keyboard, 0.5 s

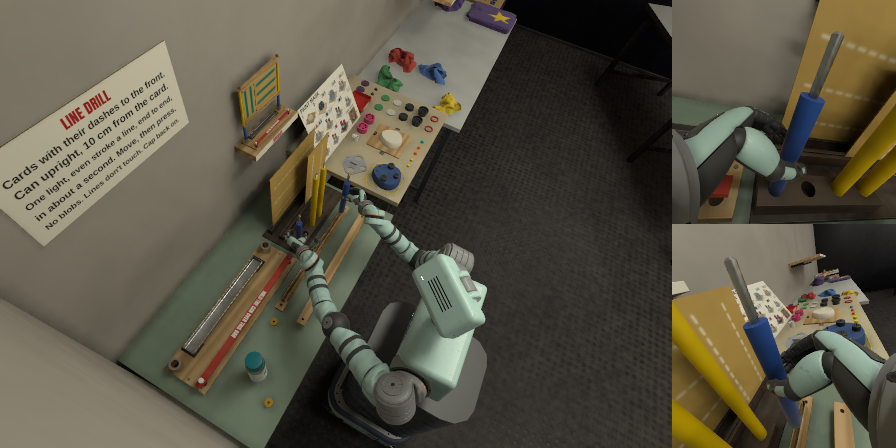R 165 1233 946, -77 50 41, 47 0 88, 20, tips 13 23 104, 18 55 106, 3 55 105. L -23 1348 815, 20 50 84, 97 0 -23, 41, tips 13 -13 105, 17 -66 105, 4 -66 105. Base. Camera 1481, 8 84 54, 100 -10 0

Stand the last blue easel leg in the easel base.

R> x14 L> x12 thumb 0 -7 0 index 0 5 0 middle 0 5 0
